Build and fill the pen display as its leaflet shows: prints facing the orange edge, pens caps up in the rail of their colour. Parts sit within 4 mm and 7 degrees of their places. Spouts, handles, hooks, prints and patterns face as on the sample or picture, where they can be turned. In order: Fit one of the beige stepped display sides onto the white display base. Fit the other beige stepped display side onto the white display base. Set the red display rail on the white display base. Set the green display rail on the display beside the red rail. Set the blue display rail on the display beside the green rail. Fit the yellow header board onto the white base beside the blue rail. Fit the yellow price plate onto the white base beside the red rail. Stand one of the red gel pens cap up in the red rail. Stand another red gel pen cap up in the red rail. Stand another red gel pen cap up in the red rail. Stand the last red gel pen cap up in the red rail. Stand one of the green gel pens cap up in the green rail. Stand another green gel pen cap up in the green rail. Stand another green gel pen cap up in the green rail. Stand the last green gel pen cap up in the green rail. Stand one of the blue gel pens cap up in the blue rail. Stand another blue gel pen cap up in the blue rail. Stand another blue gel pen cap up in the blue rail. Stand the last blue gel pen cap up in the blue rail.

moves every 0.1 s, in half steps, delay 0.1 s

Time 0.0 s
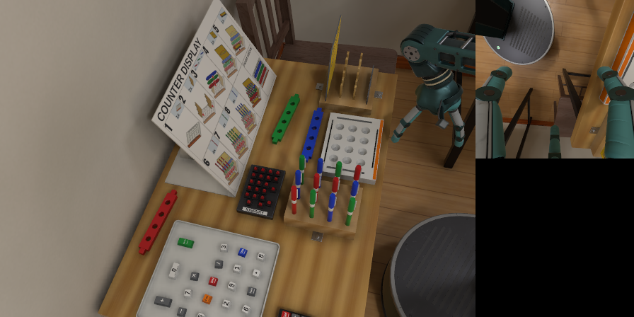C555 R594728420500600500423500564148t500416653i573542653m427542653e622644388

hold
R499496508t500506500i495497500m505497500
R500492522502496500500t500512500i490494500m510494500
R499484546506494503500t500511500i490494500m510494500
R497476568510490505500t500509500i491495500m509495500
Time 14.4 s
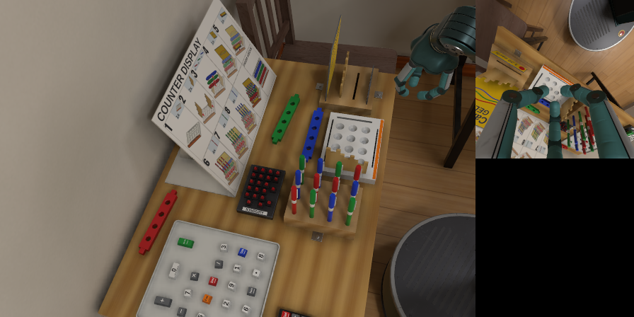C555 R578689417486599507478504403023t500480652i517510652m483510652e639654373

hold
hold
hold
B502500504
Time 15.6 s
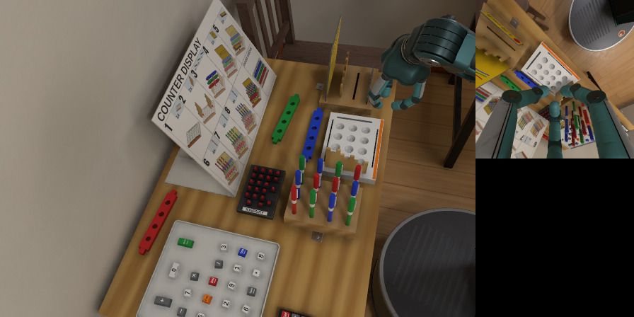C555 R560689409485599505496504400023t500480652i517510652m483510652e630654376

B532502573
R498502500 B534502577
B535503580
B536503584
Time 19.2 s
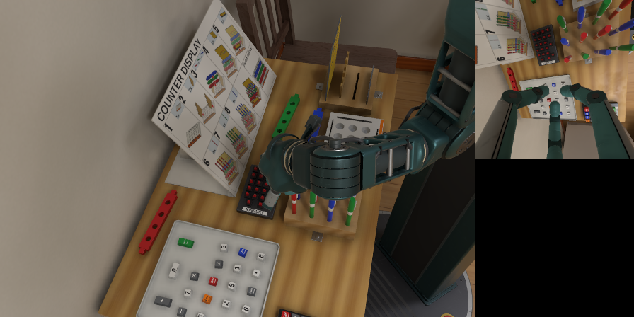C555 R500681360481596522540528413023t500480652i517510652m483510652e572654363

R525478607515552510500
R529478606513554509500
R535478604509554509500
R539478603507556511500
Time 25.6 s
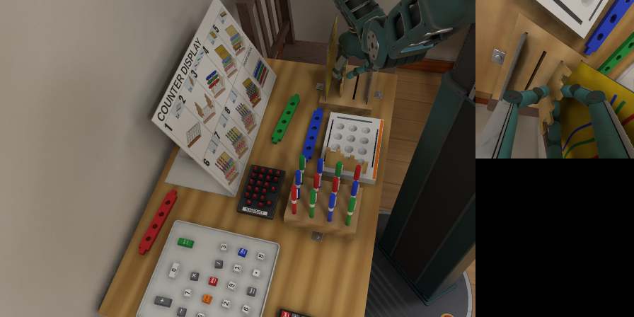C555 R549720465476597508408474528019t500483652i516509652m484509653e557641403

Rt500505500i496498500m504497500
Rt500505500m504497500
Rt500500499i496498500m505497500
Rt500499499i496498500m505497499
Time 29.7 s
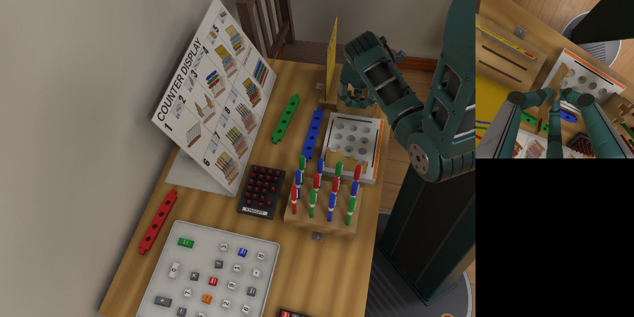C555 R552714432501600502472502404000t500487651i506503651m495503652e566654351

hold
R500500500
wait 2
R502508502492500503500
R504514504485498506500
R502512504
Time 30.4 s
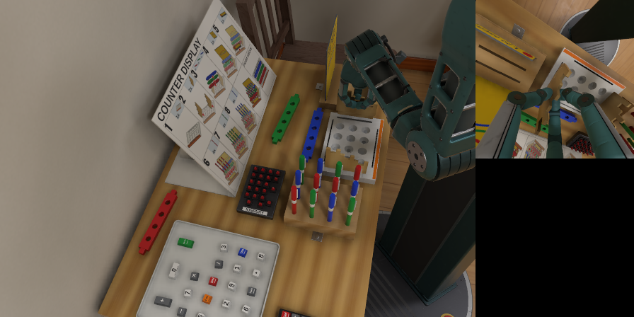C555 R552715432499600498472498404000t500487651i506503651m495503652e566654352

R500504502496498502500
hold
hold
hold
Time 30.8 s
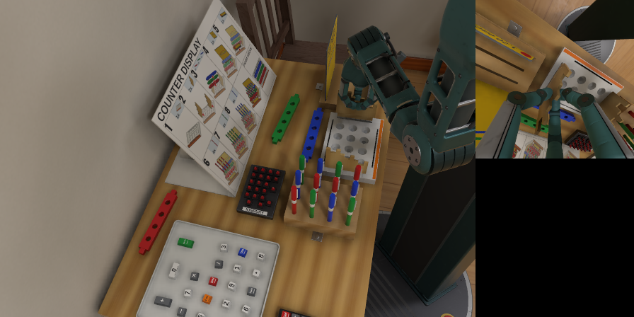C555 R552716432498600495473494404000t500487651i506503651m495503652e565654354

hold
hold
R500504500
R500508500
R500510498
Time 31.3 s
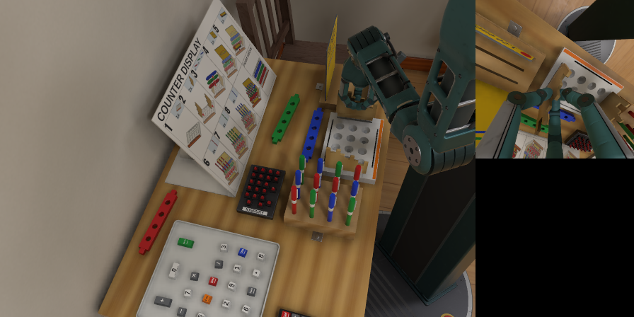C555 R552716432498600495473494404000t500487651i506503651m495503652e565654354

R500508498
R500510498
R500510500
hold
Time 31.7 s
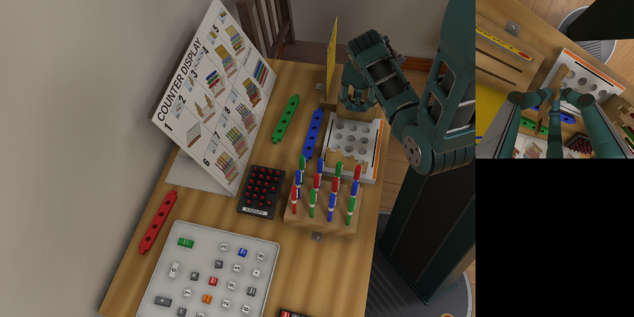C555 R552718432498600495473494404000t500487651i506503651m495503652e565654354

R500506498
hold
hold
hold
R502512498
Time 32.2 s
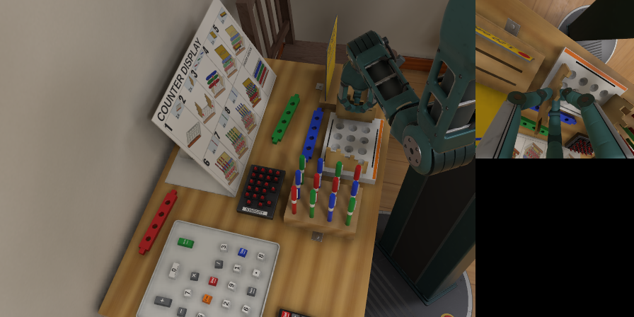C555 R552718432498600495473495404000t500488651i506503651m495503652e565654354

R502518498
R502524498
R502524498
R502518500
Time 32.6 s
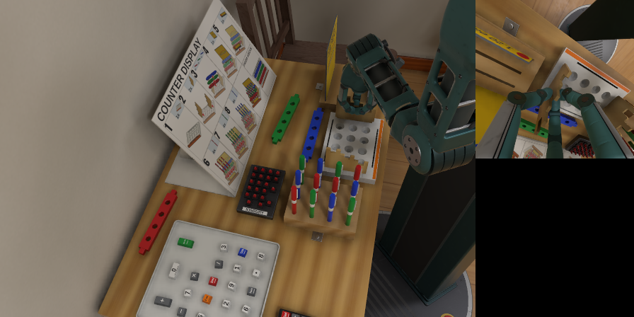C555 R552721432498600495473495404000t500488651i506503651m495503652e565654355

hold
R500508498
R500506498
R500504498
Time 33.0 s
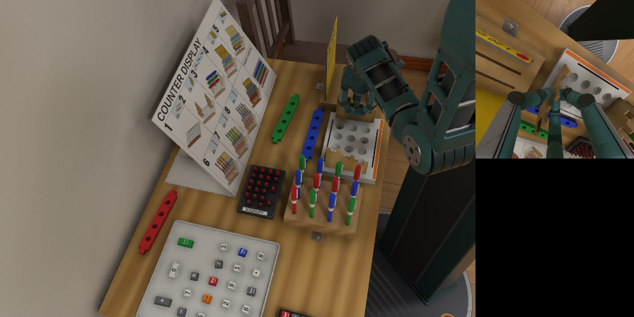C555 R552721432498600495473495404000t500488651i506503651m495503652e565654355

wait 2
Rt500516492i480488485m522488484
Rt500506498i493496496m508495496
R500504500t500499500i501500500m499500500
R500502500
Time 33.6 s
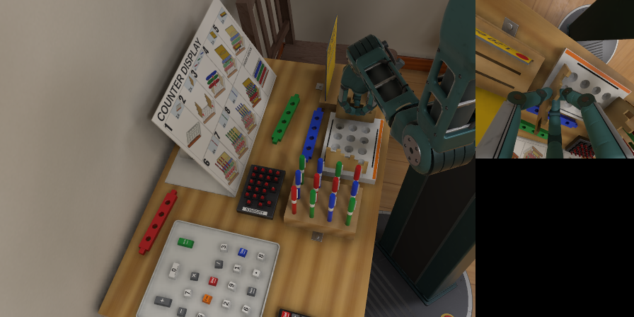C555 R552721432498600495473495404002t500487652i506504652m494503652e565654355

R500488500t500499499i501501499m499501499
R500470500t500498499i501501499m499501499
R500446500t500495500i506503500m494503500
R498434498t500487501i513508501m484509500
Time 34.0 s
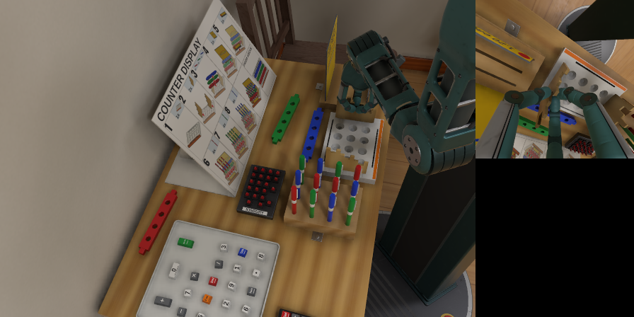C555 R552717432498600495473494404007t500484651i509505651m492505652e565654354

R494436495t500484501i517510501m481511500
R487448493t500487500i514508500m485509500
R462460480500496500500t500494500i509505500
R435470465500494500500t500500501
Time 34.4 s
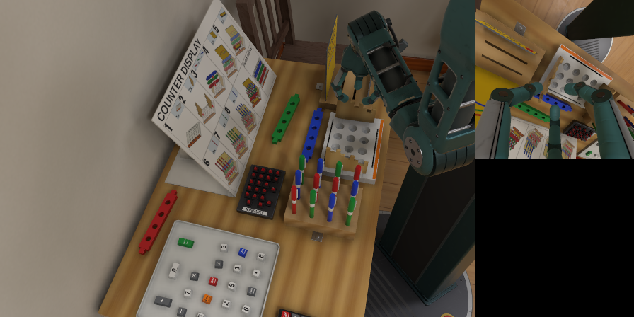C555 R550705431498600495473495404044t500467652i525514652m474515652e565654354

R417472453500492500500t500502500
R409470448500490500500
R405470446500490502500
R403470447500490502500
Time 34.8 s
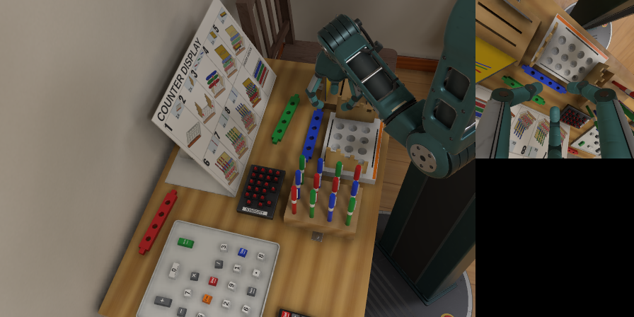C555 R533699421499600496479496402047t500469652i528516652m472516652e567654354

R403470449500492500500
R403470447500492500500
R405470448500490500500
R405470448500490502500
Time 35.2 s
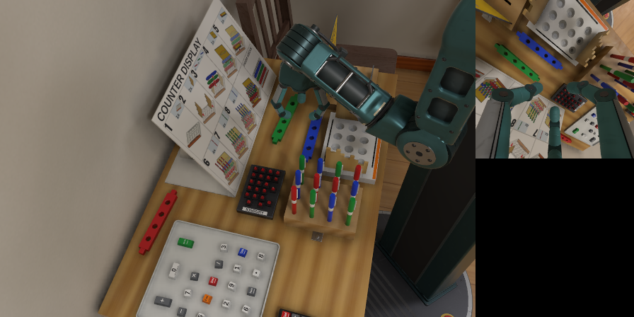C555 R513692411499600497485497401047t500469652i528516652m472516652e563654359

R403468447500490502500
R405468446500490500500
R405470446500490500500
R405470448500490500500
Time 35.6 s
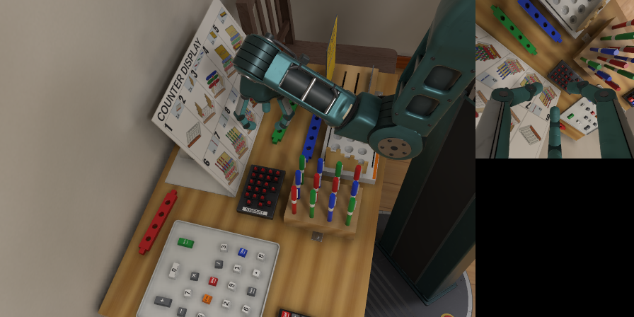C555 R493686400499600498493498400047t500469652i528516652m472516652e551653363

R405468448500492500500
R405468448500492500500
R405470448500490500500
R405470448500490502500
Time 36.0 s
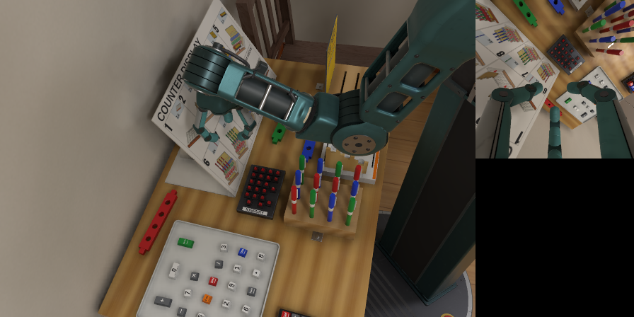C555 R473679389500600499499499400047t500469652i528516652m472516652e535649363

R407468446500490502500
R405468446500490500500
R405468448502490500500
R407470448502492500500
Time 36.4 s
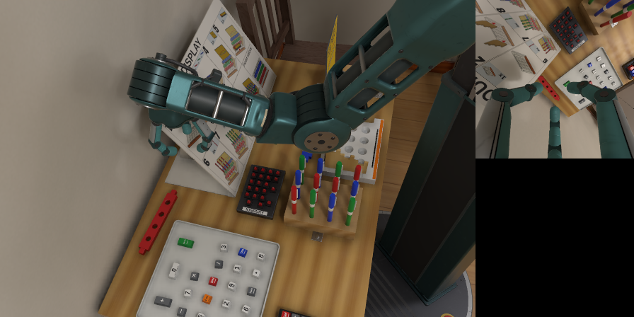C555 R451672377501600499507499400047t500469652i528516652m472516652e513638359

R409470450500492502500
R417472453500492502500
R436478463500492502500
R458486475
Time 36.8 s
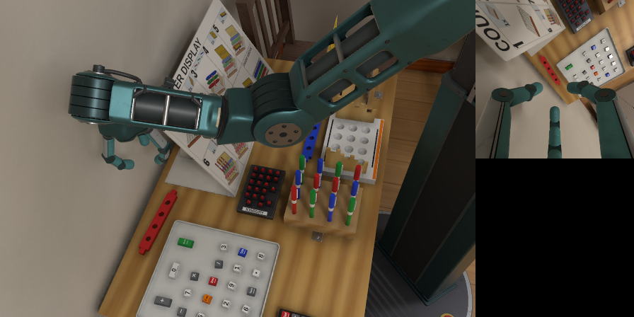C555 R435667369500600500512500401047t500469652i528516652m472516652e502628355

R479492488
hold
hold
hold
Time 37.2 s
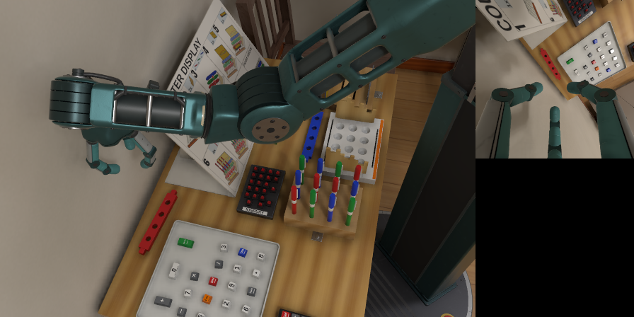C555 R431666366500600500513500401047t500469652i528516652m472516652e498622354

hold
R500502500
R500506500
R500516500e500514500
R500526500e498528500
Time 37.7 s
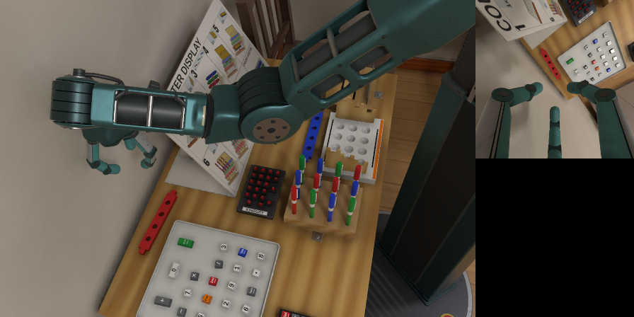C555 R431667366500600500513500401047t500469652i528516652m472516652e498624354

R500536500e498540500
R500544500e500544500
R500554500e502546500
R500554500e502544500
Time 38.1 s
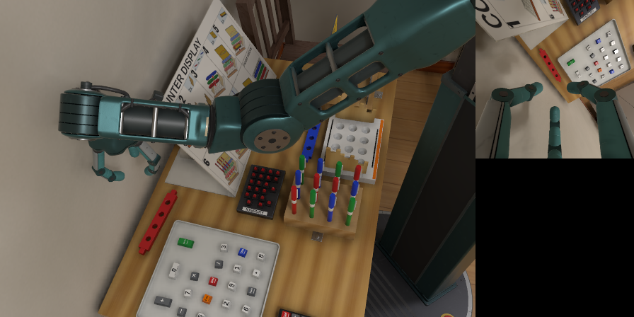C555 R431675366500600500513500401047t500469652i528516652m472516652e498632354

R500544500e500542500
R500538500e500542500
R500540500e498542500
R500544500e500542500
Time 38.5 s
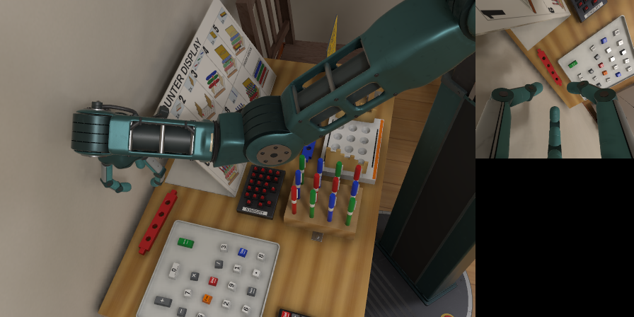C555 R431684366500600500513500401047t500469652i528516652m472516652e498639354

R500542500e500542500
R500540500e500542500
R500542500e500542500
R500542500e500542500
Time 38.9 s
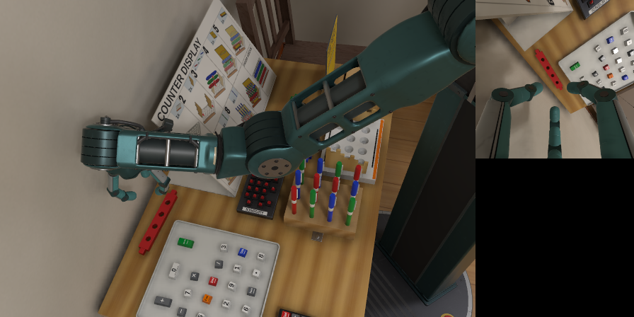C555 R431692366500600500513500401047t500469652i528516652m472516652e498648354

R502542500e500542500
R500540500e500542500
R500540500e500542500
R500540500e498542500
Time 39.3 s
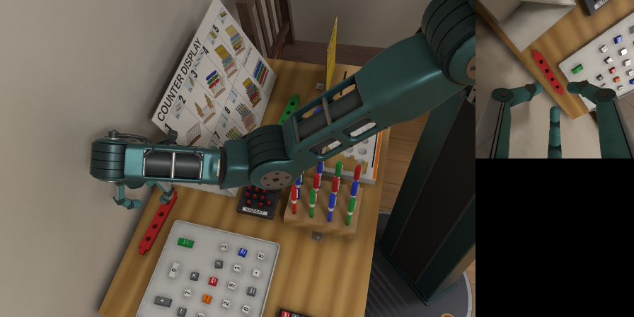C555 R431701367500600500513500401047t500469652i528516652m472516652e498656354

R500542500e500542500
R500542500e500542500
R500542500e500542500
R500542500e500542500
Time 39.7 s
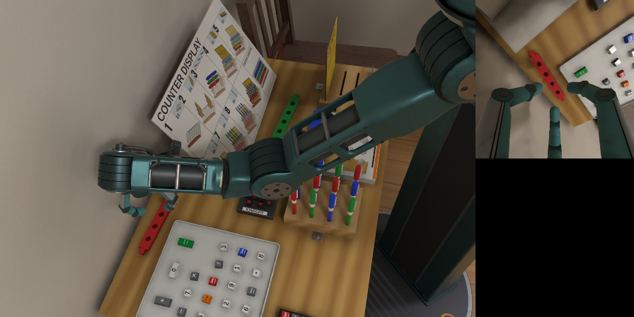C555 R431711367500600500513500401047t500469652i528516652m472516652e498667354

R500540500e500542500
R500532500e498540500
R500522500e498532500
Re498516500
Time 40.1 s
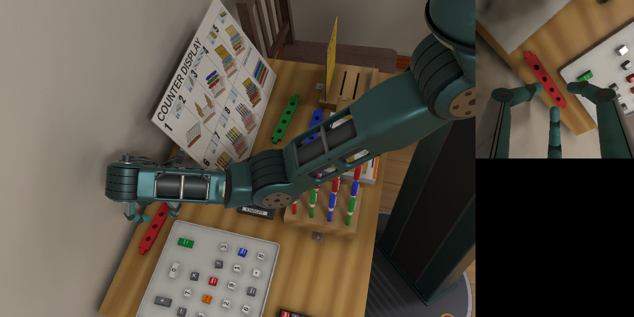C555 R431718367500600500513500401047t500469652i528516652m472516652e498674354

hold
hold
hold
hold
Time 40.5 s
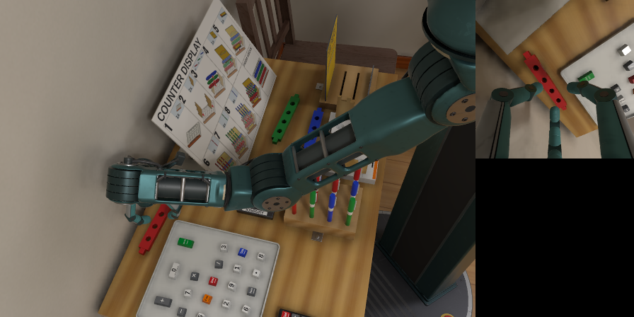C555 R431719367500600500513500401047t500469652i528516652m472516652e498676354

R494514501
R487526505
R479538508502498498500
R475546509
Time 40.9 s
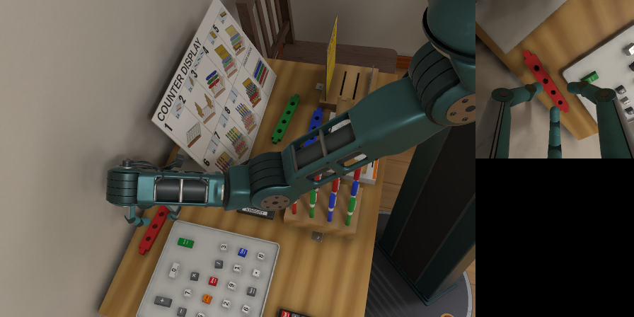C555 R429722367500600500513500401047t500469652i528516652m472516652e497675354

R477546508
R483542506
R492534503
R498526500
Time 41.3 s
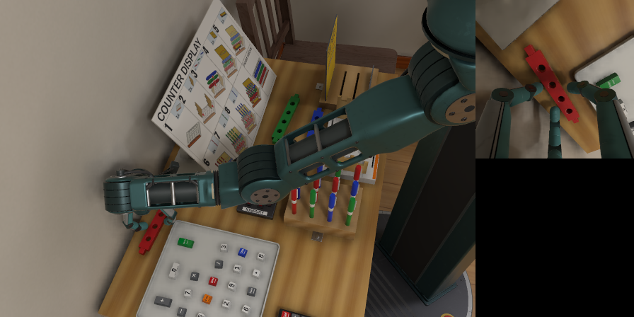C555 R425732369501600501514500401047t500469652i528516652m472516652e493670354

R500516498
hold
Rm500500501
Ri500500501
Rt500502500i499499501m501499501
R502502500t500504500i494496500m505497500
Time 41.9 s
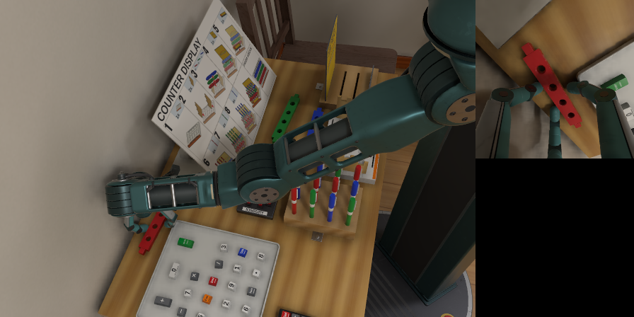C555 R425734369500600500514500401046t500469652i528516652m473515652e493669354

Rt500504500i496498500m504498500
Rt500504500i495497500m504497500
Rt500504500i496498500m504498500
Rt500505500i499500500m504498500
Rt500502500i496498499m503498499
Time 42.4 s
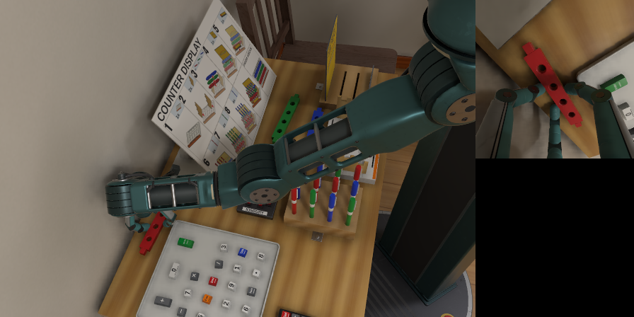C555 R425734369500600500514500401037t500474652i524514653m477513653e493669354

Rt500505498i491495496m507496497
R500500500t500508496i485491493m512493494
R500488500t500509496i484491493m512493494
R502472500i486492494
R512460497
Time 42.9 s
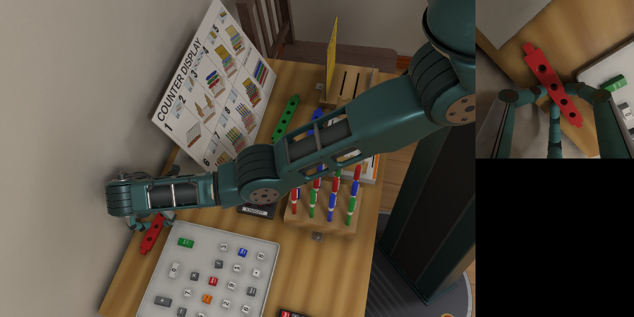C555 R425733369501600501514500401031t500478651i523513652m481511651e493669354

R523452494
R527446489
R526442483504496502500
R520430468511486507500
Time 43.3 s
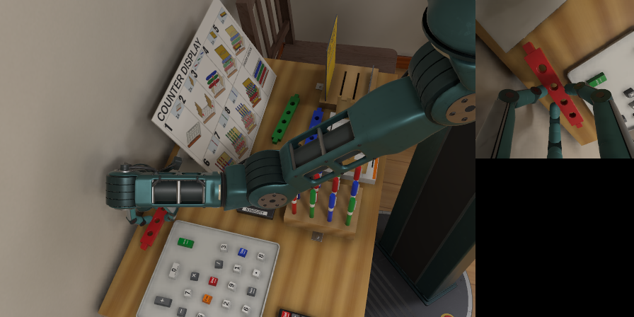C555 R429722367500600501514501401030t500478651i523513652m481511651e498676353

R513418453517478512500
R521414436522478518500
R536424427524482525500
R553444419523486529500
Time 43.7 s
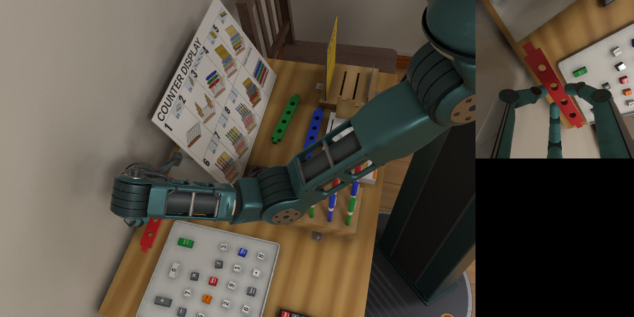C555 R432708359491599511526513404030t500478651i523513652m482511651e502679347

R565464414523492529500
R576480414521494528500
R581492416521494526500
R585500421520492522500
